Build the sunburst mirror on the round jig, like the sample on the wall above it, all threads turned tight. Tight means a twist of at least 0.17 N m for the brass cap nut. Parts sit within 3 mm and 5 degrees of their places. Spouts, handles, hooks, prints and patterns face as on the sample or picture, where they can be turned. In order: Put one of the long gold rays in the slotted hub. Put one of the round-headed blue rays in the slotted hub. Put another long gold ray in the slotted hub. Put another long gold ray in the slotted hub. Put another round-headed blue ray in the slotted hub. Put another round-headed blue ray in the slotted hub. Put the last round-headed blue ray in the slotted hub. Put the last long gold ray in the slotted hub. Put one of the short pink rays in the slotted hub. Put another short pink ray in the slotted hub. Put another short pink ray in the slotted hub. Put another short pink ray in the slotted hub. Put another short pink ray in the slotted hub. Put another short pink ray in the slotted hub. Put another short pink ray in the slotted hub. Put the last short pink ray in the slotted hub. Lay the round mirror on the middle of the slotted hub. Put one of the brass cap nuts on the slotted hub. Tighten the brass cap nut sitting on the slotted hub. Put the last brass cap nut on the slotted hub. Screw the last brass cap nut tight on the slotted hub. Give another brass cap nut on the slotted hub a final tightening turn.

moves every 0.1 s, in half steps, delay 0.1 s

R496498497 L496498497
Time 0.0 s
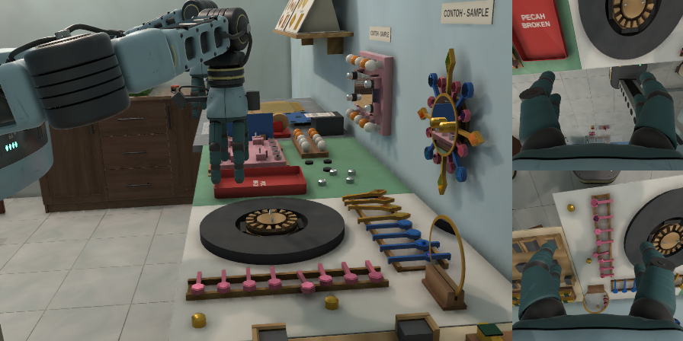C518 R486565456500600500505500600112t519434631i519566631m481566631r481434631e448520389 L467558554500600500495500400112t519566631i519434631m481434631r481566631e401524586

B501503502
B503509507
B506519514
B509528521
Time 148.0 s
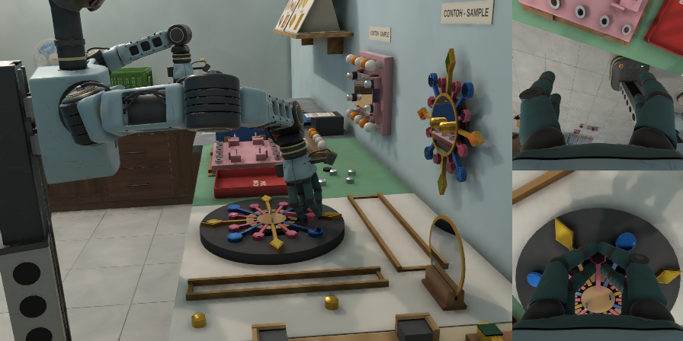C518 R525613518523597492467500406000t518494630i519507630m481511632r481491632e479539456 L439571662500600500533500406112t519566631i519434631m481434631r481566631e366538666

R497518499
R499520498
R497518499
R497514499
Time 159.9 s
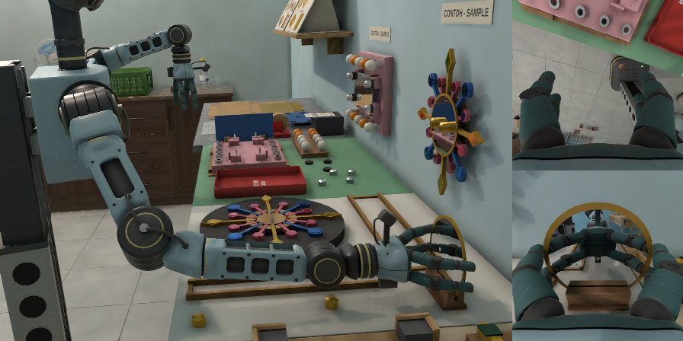C518 R578609448600500505505500400112t519425625i519576625m481577625r481424625e448594447 L439571662500600500533500406112t519566631i519434631m481434631r481566631e366538666

Rr500523508
Rt500515506
hold
Ri500475508
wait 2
R498492501
R496486499
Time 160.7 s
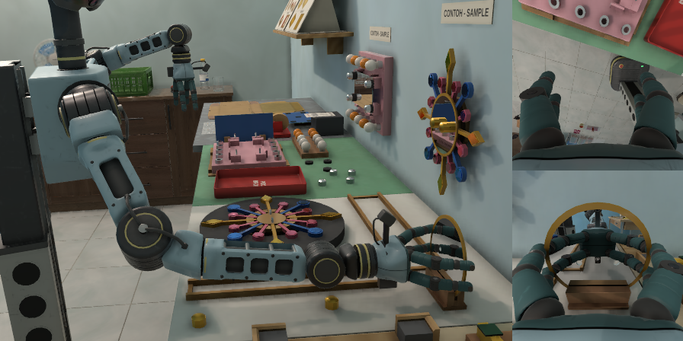C518 R578609448600500505505500400112t519426626i519575625m481575625r481425625e448595447 L439571662500600500533500406112t519566631i519434631m481434631r481566631e366538666

R496474499
R496466499
R496458501
R497454499
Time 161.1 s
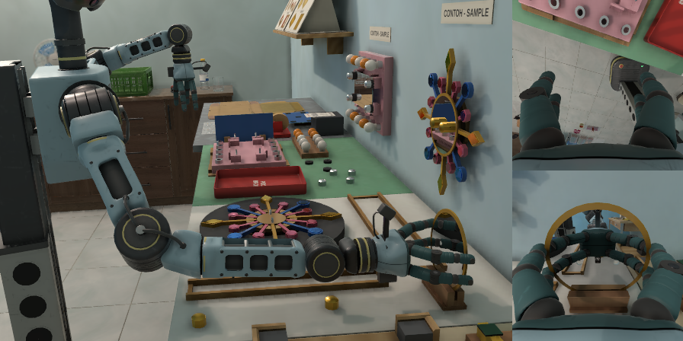C518 R578604448600500505505500400112t519430628i519570628m481573626r481426626e447595447 L439571662500600500533500406112t519566631i519434631m481434631r481566631e366538666

R498452501
R501448502500498500500t500506502i500488504m500483506r500519507
R497454516500496506500t500502501i500496502m500486505r500515506
R486462528500494513500t500489497i500518495m500508498r500493499
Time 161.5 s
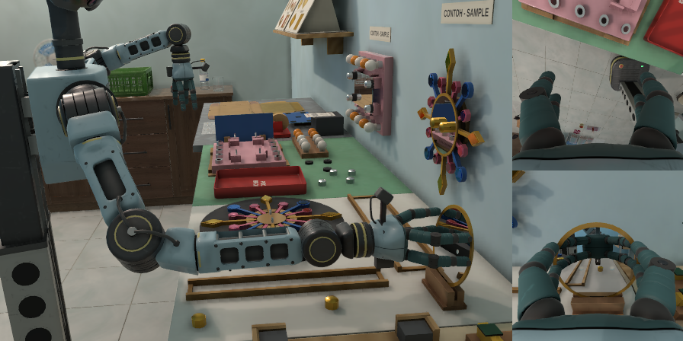C518 R576597448600502506506500400099t519439631i519554633m481564630r481437630e445594445 L439571662500600500533500406112t519566631i519434631m481434631r481566631e366538666

R465466543498492521500m500510497r500490497e473512496
R464476539498492520500m500512496r500486495e477512499
Rm500507497r500494497
Rm500501499r500499499
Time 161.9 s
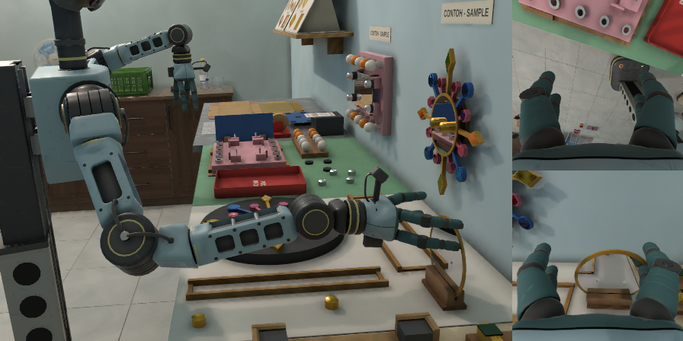C518 R572593454599512509509500400112t519429628i519571628m481574627r481427628e442596445 L439571662500600500533500406112t519566631i519434631m481434631r481566631e366538666

Rm500498501
Rm500498501
hold
hold
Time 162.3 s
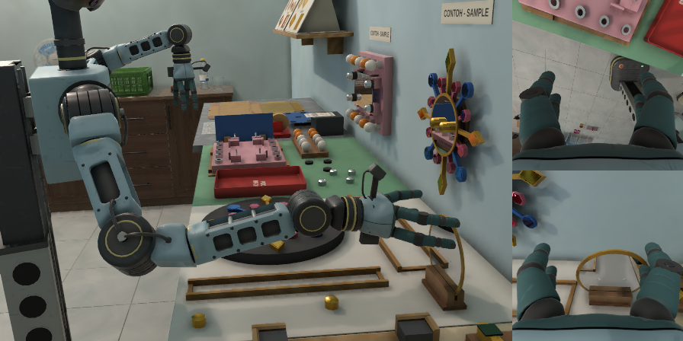C518 R572593454599513510510500400112t519428628i519571628m481572628r481428628e442596445 L439571662500600500533500406112t519566631i519434631m481434631r481566631e366538666

hold
hold
hold
R497506497499500498500t500496497i500505497m500504497r500496497
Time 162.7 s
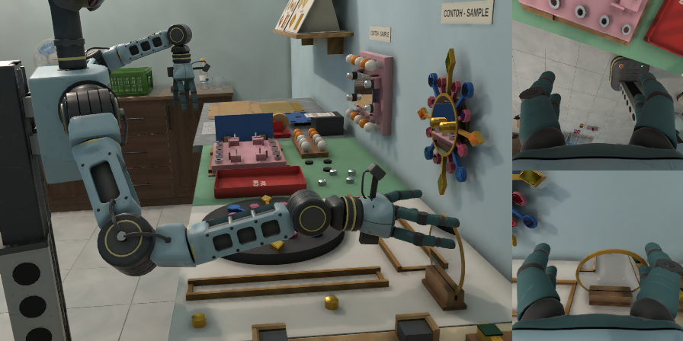C518 R572593454599513510510500400112t519428628i519571628m481572628r481428628e442596445 L439571662500600500533500406112t519566631i519434631m481434631r481566631e366538666

R494514494501502496500t500490493i500510493m500509493r500490493
R491528486500502494500m500509494r500491494
R489538480501504489500
R493548477500504487500i500503498
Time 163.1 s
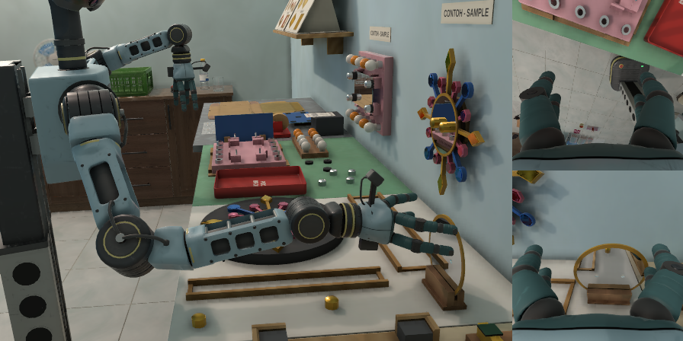C518 R571597453599509509509500400112t519419622i519580622m481580622r481420622e440597445 L439571662500600500533500406112t519566631i519434631m481434631r481566631e366538666

R496552476501506485500
R501550477502504487500
R504546480503504489500
R512534486
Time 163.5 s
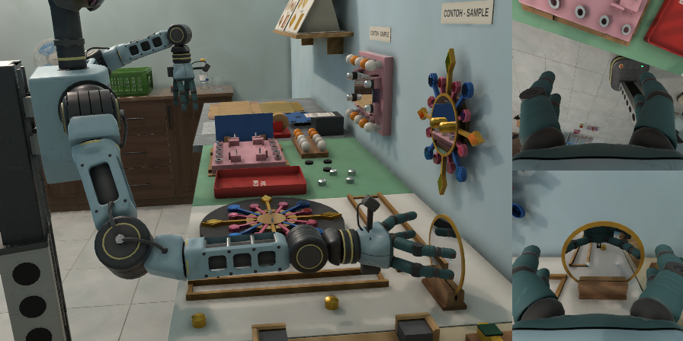C518 R571605449600502506506500400112t519419621i519582621m481581622r481419622e440597445 L439571662500600500533500406112t519566631i519434631m481434631r481566631e366538666

R519522494501502496500
R527512498
R530506501
R527502500
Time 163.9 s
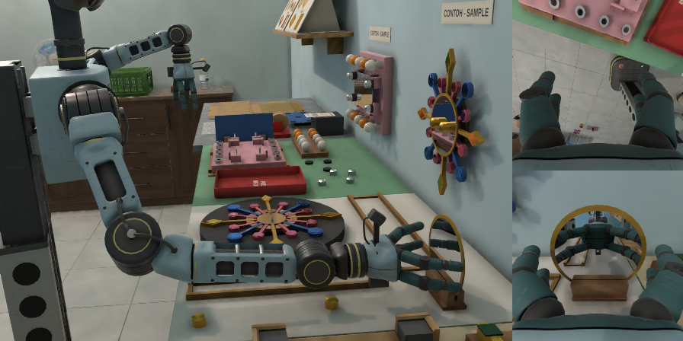C518 R575608448600499506506500400112t519419621i519582621m481581622r481419622e445595446 L439571662500600500533500406112t519566631i519434631m481434631r481566631e366538666

R521500500
R512498498
hold
hold
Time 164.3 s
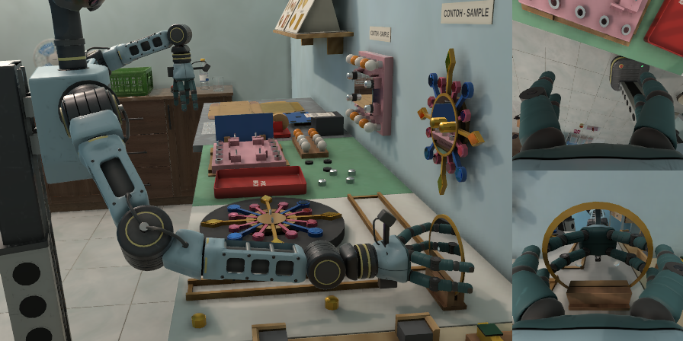C518 R578608448600500506506500400112t519419621i519582621m481581622r481419622e448594446 L439571662500600500533500406112t519566631i519434631m481434631r481566631e366538666

Rt500506504i500494505m500495503r500505504
Rt500511507i500489507m500490507
Rt500505504i500493505m500494504r500506504
Rt499500500i500499500m500501499
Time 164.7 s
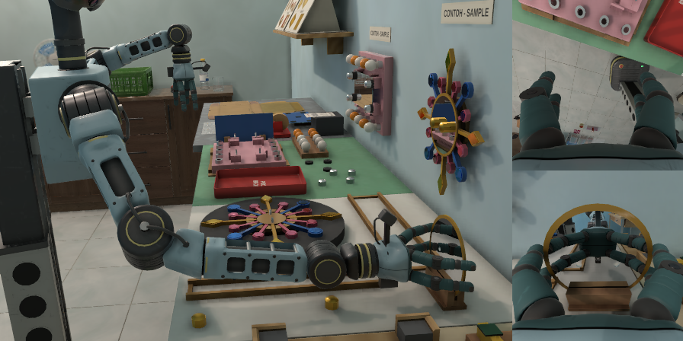C518 R578608448600500506506500400112t519424625i519577625m481578625r481422624e448594446 L439571662500600500533500406112t519566631i519434631m481434631r481566631e366538666

Rt500505502i500492504m500492504r500510505
Rt500511504i500482507m500482507r500519507
Rt500516506i500473509m500473509r500525508
hold
Rr500524508
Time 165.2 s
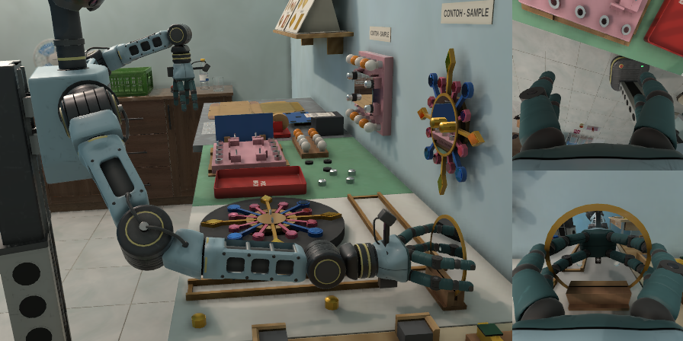C518 R578608448600500506506500400112t519426626i519575625m481576625r481425625e448594446 L439571662500600500533500406112t519566631i519434631m481434631r481566631e366538666

Ri500476508
Rm500477508
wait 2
R499498503
R497496503
R497492503
R496486501
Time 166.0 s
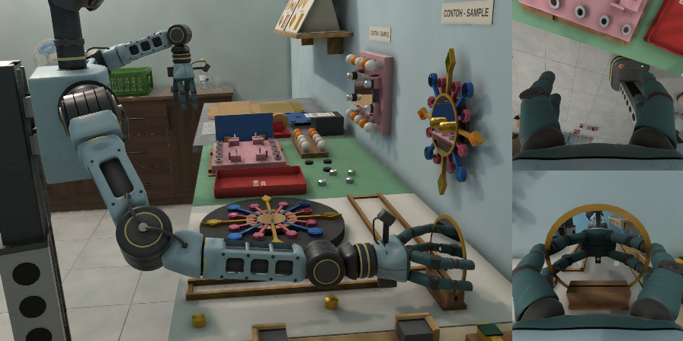C518 R578608448600500506506500400112t519426626i519575626m481575625r481425625e448594447 L439571662500600500533500406112t519566631i519434631m481434631r481566631e366538666

R496478501
R496474501
R496476501
R496482499
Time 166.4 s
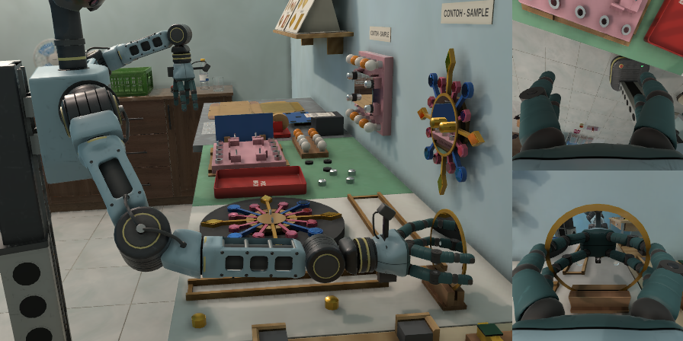C518 R578605449600500506506500400112t519426626i519575626m481575625r481425625e447594446 L439571662500600500533500406112t519566631i519434631m481434631r481566631e366538666

R497486499
hold
hold
hold
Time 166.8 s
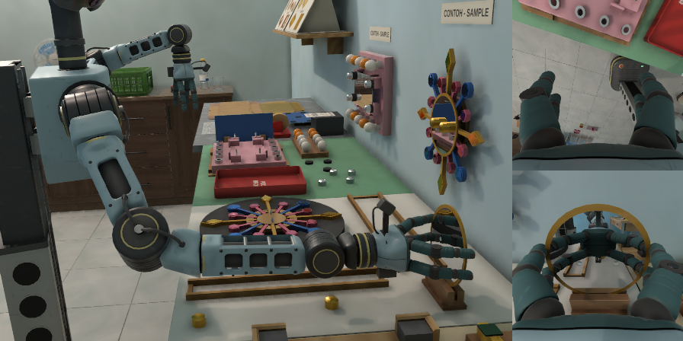C518 R578603448600500506506500400112t519426626i519574626m481575625r481425625e447594446 L439571662500600500533500406112t519566631i519434631m481434631r481566631e366538666

hold
R498494501
R498490501
R498482501
R498474501
R498466501
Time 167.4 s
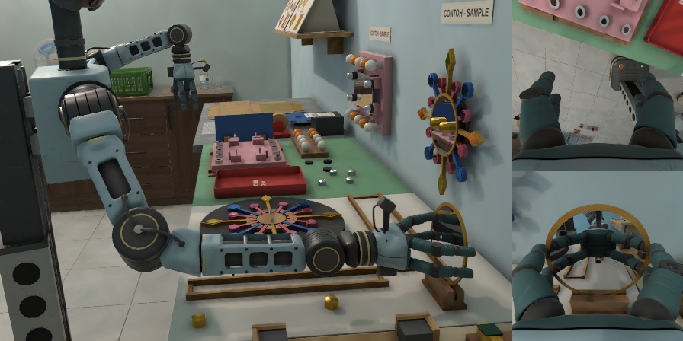C518 R578602448600500506506500400112t519426626i519574626m481575625r481425625e446594446 L439571662500600500533500406112t519566631i519434631m481434631r481566631e366538666

R496460501
R487462512500498506500
R474462525499494515500
R455466544498490526500
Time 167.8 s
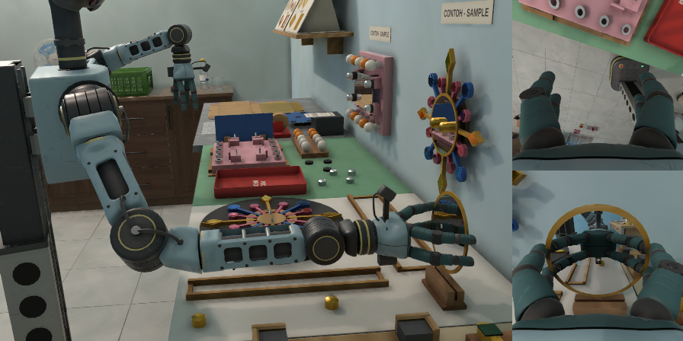C518 R577596450600503507507500400112t519426626i519574626m481575625r481425625e445595446 L439571662500600500533500406112t519566631i519434631m481434631r481566631e366538666

R439468559496488535500
R422474577495486544500
R411478589493486551500
R403486598490486556500
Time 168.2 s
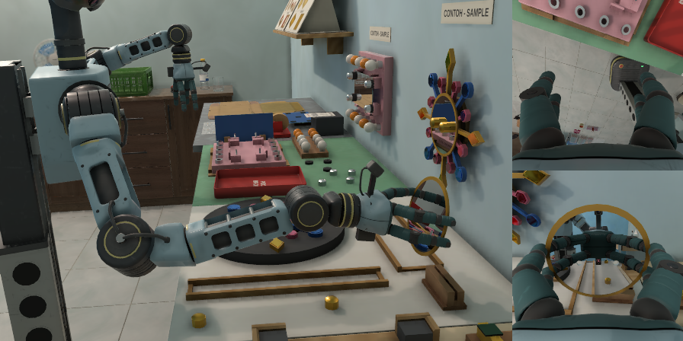C518 R567592460597522513513500401112t519426626i519574626m481575625r481425625e439596444 L439571662500600500533500406112t519566631i519434631m481434631r481566631e366538666

R402492601489488558500
R400500601490490560500
R401506603490492560500
R401512603488496561500i500478507m500476508
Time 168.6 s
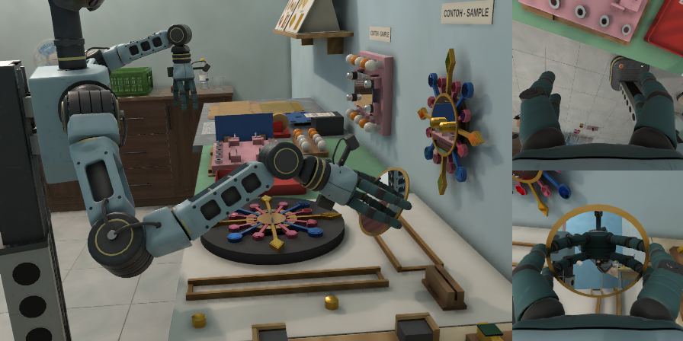C518 R551592476584552516519500402112t519427626i519574626m481575625r481425625e441592441 L439571662500600500533500406112t519566631i519434631m481434631r481566631e366538666

R403518603488498561500
R402522601488500562500e575474524
R402526601488502562500e581476535
R402532601490504562500e582470539
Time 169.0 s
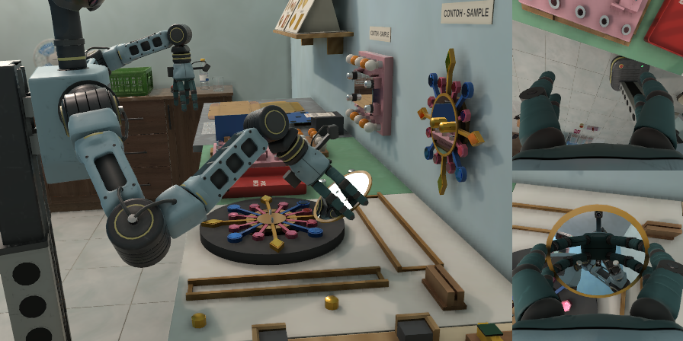C518 R533596495558581512519500402112t519427626i519574626m481575625r481425625e451588443 L439571662500600500533500406112t519566631i519434631m481434631r481566631e366538666

R404538600490508560500e583464543
R404544600490510560500e578462548
R405550598490512560500e575466556
R412554591493512557500e564470555
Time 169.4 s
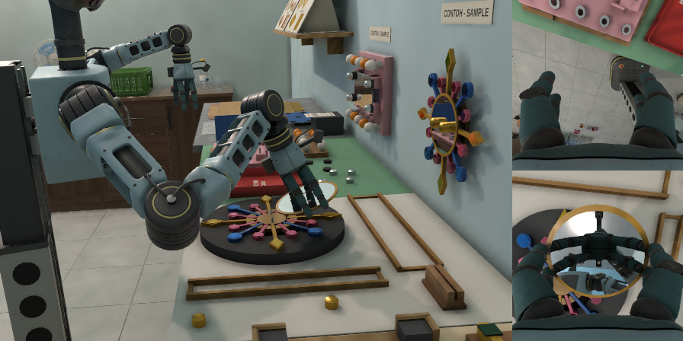C518 R518602510533594505515500401112t519428627i519572627m481573626r481427626e464582450 L439571662500600500533500406112t519566631i519434631m481434631r481566631e366538666

R423556579495514550500t500497501i500505500m500504500r500496500e551476549
R439554564496512541500t500491498i500514496m500515496r500486496e536482539
R457544543499510530500i500515496e524488528
R476528522r500492497
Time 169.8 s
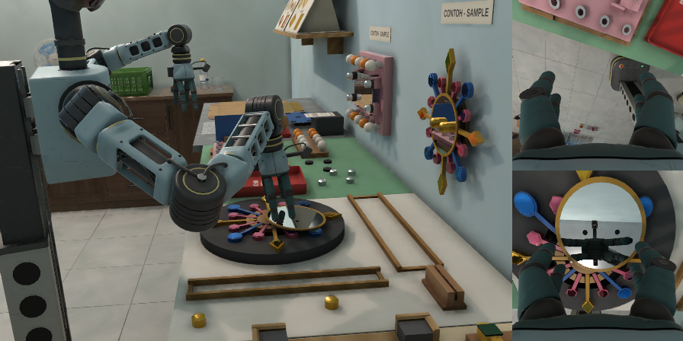C518 R506611523507600500508499400112t519431630i519566630m481565630r481435631e471579457 L439571662500600500533500406112t519566631i519434631m481434631r481566631e366538666

hold
hold
hold
R499492498
